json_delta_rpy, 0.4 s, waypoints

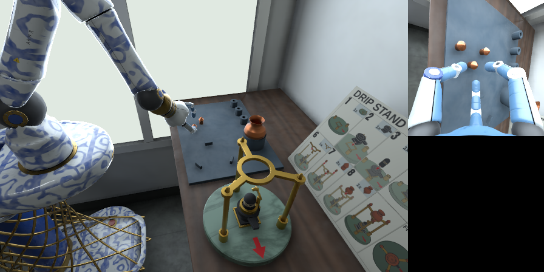R 510 102 69, 48 47 -74, 87 -36 33, 40, tips 0 -28 146, 24 14 146, -24 14 146. Base. Camera 430 -582 574, 15 75 -64, 98 -20 -1

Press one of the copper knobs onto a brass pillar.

{"arm": {"position": {"x": 5.2, "y": 3.7, "z": -10.2}, "rotation": {"roll": -0.1, "pitch": 0.1, "yaw": -0.2}, "grip": 0.24, "thumb": {"thumb_x": 0.0, "thumb_y": 3.0, "thumb_z": -1.0}, "index": {"index_x": -3.0, "index_y": -2.0, "index_z": -1.0}, "middle": {"middle_x": 3.0, "middle_y": -2.0, "middle_z": -1.0}}, "base": {"forward": 0.5, "left": 0.9, "turn_left": 0.0}}
